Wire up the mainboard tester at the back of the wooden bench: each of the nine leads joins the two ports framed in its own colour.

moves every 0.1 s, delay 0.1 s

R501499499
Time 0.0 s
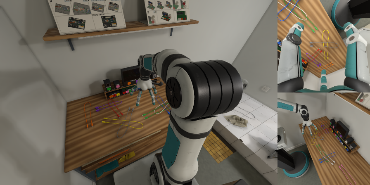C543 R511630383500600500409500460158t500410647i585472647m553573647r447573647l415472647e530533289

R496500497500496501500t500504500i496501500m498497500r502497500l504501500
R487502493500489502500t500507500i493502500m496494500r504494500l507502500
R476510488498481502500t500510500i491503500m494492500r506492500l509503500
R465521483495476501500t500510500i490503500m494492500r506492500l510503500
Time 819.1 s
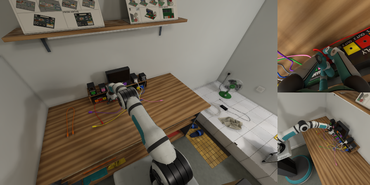C543 R431707453484594532459465584028t500528600i509498647m511515647r489514647l491498647e488603355

R501498499498500499500
R501499499
hold
hold
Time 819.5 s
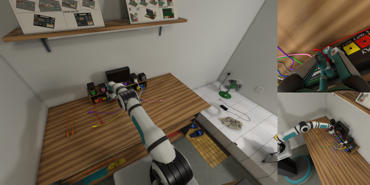C543 R431707453486595528459469586028t500528600i509498647m511515647r489514647l491498647e488606355

hold
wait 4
R501498499
R501497500
hold
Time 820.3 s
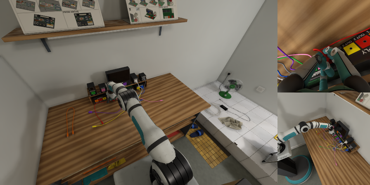C543 R431707453486595528459469586028t500528600i509498647m511515647r489514647l491498647e488606355

R501498501
hold
R500499501
R500499501
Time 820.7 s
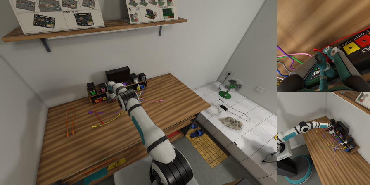C543 R431706454487595527459469586027t500528600i509497647m511515647r489514647l491497647e488607356

R500499501
hold
hold
R501498501
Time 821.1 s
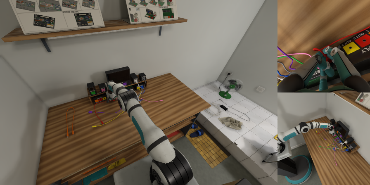C543 R430707454487595527459470586027t500528600i509497647m511514647r489514647l491497647e487608356

hold
hold
R500498502i496502498m497499499l504502498
R499497504i493503496m496498499l507503496
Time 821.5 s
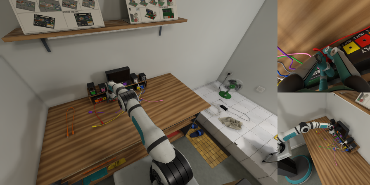C543 R430707454487595527459470586027t500528600i509497647m511514647r489513647l491497647e487608356

R499498504i490504495m494497499l510505495
R499498504i487507492m491497498r508498497l512507493
R498498504i484509489m488498497r506499498l514509491
R498497504i481511486m486499495r505499498l516511488
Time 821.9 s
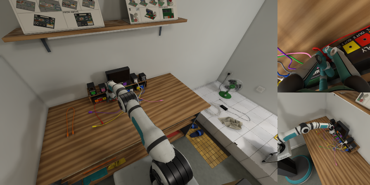C543 R430707455487595527459470586025t500528600i510495648m512512648r490512646l492496647e487610356

R498497505
hold
R499498505i495504497m498502499r505499498l505504496
Ri494505496m497502498l508505494
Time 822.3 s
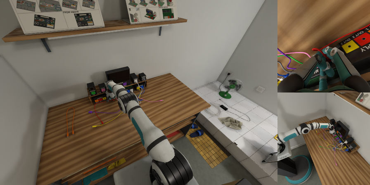C543 R428704452487595527459470586025t500528600i508497647m510512647r488512646l491496647e484611352

R500498504i492506494m496503498l511507491
Ri489509492m495505498l514509489
Ri487510490m493507499l516511488
R500498503500500500500i485512488m492509500l518512487
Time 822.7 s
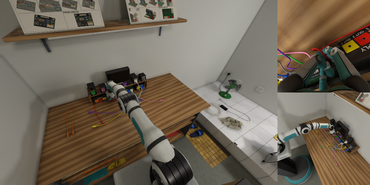C543 R427705452487595528459469586024t500528600i509496647m511511645r488511646l491496646e484611352

hold
R499497504
hold
hold
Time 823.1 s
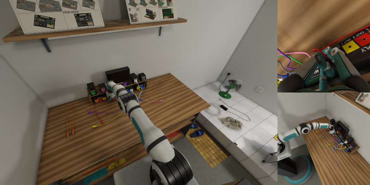C543 R428705452486595528459469586026t500528600i508498646m511513646r488512646l491498646e484610352

R500497502
R501497500
R502497498i496499499m498499501r505498498l504499499
R503497497i494497499m497496501r504498499l506498499
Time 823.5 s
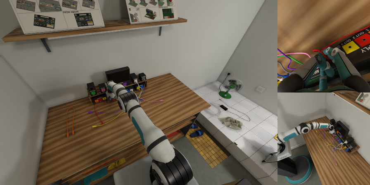C543 R428705451487595528459469586027t500528600i509500646m511515646r488513647l492499646e484608352

Ri491495498m495493500l508496498
R503499497i487496495m492492498r503498499l511497495
Ri485497492m490491495l514498492
Ri483499489m489492492l516499490
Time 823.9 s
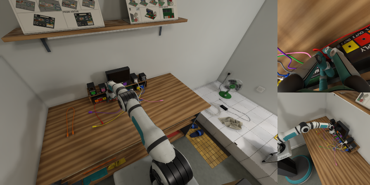C543 R430706455486595528458469585026t500528600i508496648m511513649r488513647l491497648e488608355

Ri502494499m494498496r496506500l497495499
Ri510492501m497502497r493510500l490493501
Ri510493501m500506499r494510499l490493501
Ri514497502m503509501r495508499l489496500
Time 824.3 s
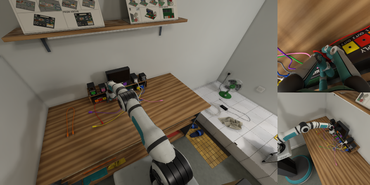C543 R430706454486595528458469585029t500528600i509492646m510512647r485516647l488493647e488608355

Ri506502502m507510504r500501501l494501501
Ri502503501m509508505r502498502l498503501
Ri499503501m503499503r506493501l501503501
Ri498502500m498494500r508491501
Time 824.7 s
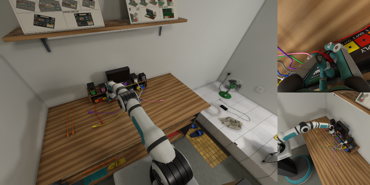C543 R430706454486595528458469586039t500528600i519492649m517522651r482520647l480492648e487607356

Rm494490498r503497500
Ri500501499m497496497r500502499
Rr496508499l499500500
Rm501502499r496508498
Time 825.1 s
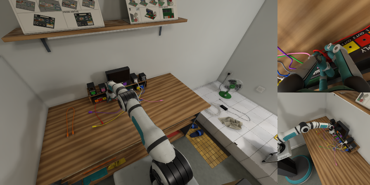C543 R430706454486595528458469586030t500528600i518493648m513515649r486516647l481493648e487608356

Ri501500500r498503500
Ri502500499m501502499r501500500l499500499
Rr501499502
R502496499i501500500r502498502
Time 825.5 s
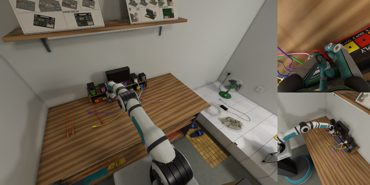C543 R430706454486595528458469586034t500528600i519494647m514517648r484519647l481493648e487608356

R502491497m500501500r503498501
R503485494i501500500m500502500r501500500l499500500
R505480491r500501499
R507475488
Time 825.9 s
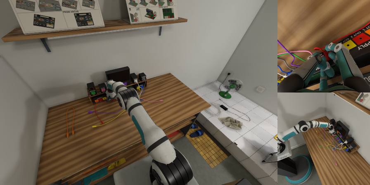C543 R431703453486595528458469585033t500528600i520493648m514518647r486518648l480493647e488603355

R508472485m500501499
R505474483500497500500r500501499
R498480481499490499500l499500499
R485487477497482498500
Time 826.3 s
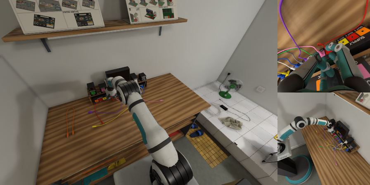C543 R433692446485595528455469584035t500528600i521493647m514519647r486519647l480493647e490589351

R470492471497475498500
R460497467498471499500
R456500466498470500500
R454503467499470501500
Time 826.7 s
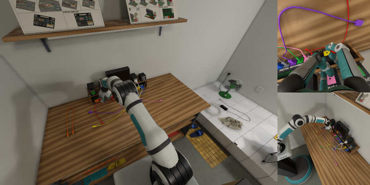C543 R419689434479596518427473562035t500528600i521493647m514519646r486520646l479493646e486585347

R454507468500470502500
R454510470501470503500
R456514472501470503500
R466515478501474504500
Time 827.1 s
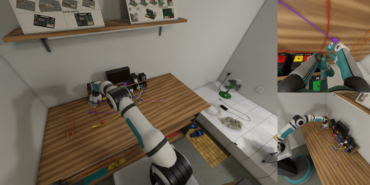C543 R400692422472596508409471529035t500528600i521493647m514519646r486520646l479493646e479592345

R480515487501481504500
R492510494501489502500
R498504497500495501500
hold
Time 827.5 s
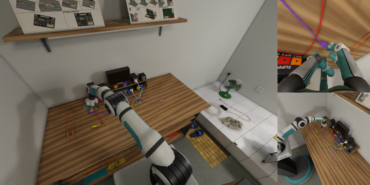C543 R390699415468595500405468500035t500528600i521493647m514519646r486520646l479493646e474601344

hold
R502499500
hold
Ri511496499m506509500r494508500l487496500
Ri518494503l480493504
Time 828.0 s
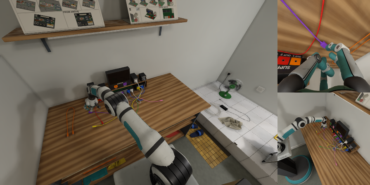C543 R389699415467594500406467500035t500528600i521493647m514519646r486520646l479493646e474602345

Ri526491506l474491506
Ri526492504l474491504
Ri527491501m501501500l473491501
Ri527491498l473491498
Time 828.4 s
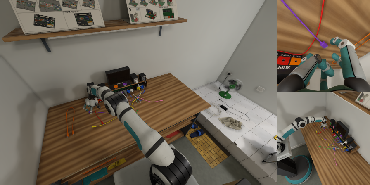C543 R390699415467594500406467500048t500528600i544485652m520528646r480527646l454485652e474602345

Ri527491496l473492495
Ri527491494l473492493
Ri526492491l474492490
Ri526492488l475492488
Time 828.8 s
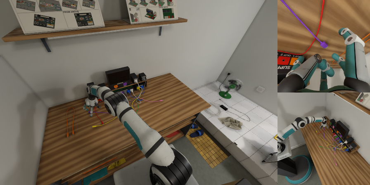C543 R390699415467594500406467500049t500528600i572477650m520528646r480528646l426476649e474602345

Ri525492486l476492485
Ri520493486l482494487
hold
Rl495498496
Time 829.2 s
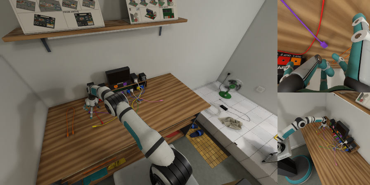C543 R390699415467594500406467500049t500528600i606466635m520528646r480528646l394466633e474602345

hold
R501498500i501500499
hold
hold
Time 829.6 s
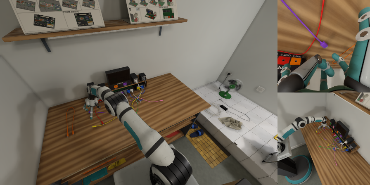C543 R389699415467594500406467500049t500528600i611464629m520528646r480528646l389464629e474602345

hold
R503507500500499500500
R504517500500498500500
R505522501500497500500
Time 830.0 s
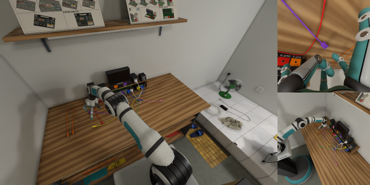C543 R390700415467594500406467500049t500528600i611464630m520528646r480528646l388464629e474603345

R504520501501497500500
R504518500
R502515499
R502511499
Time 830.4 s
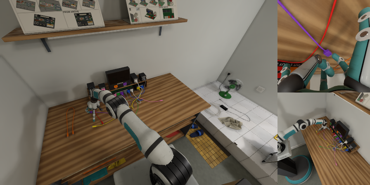C543 R391710416467595499406467496049t500528600i611464630m520528646r480528646l388464629e474610346

R501507499
R501503500
R501502499
hold
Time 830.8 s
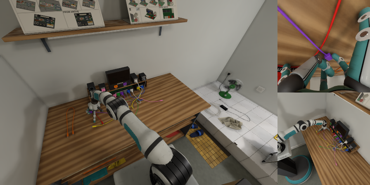C543 R391714416467595499406467496049t500528600i611464630m520528646r480528646l388464629e474613346

Ri501500499
Ri502499499
Ri502499498
hold
Ri499500500
R502499500i499500501
Ri499500501
hold
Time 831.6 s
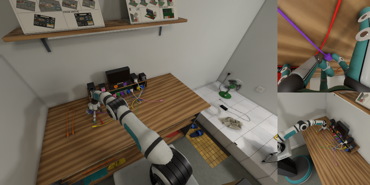C543 R391714416468595499406468496049t500528600i611464629m520528646r480528646l388464629e474613346

R501499499
Ri498500501
Ri497501502m494491500r506491500
Rm492489500r508489500l501501501
hold
Ri500499500m491490499r508490499
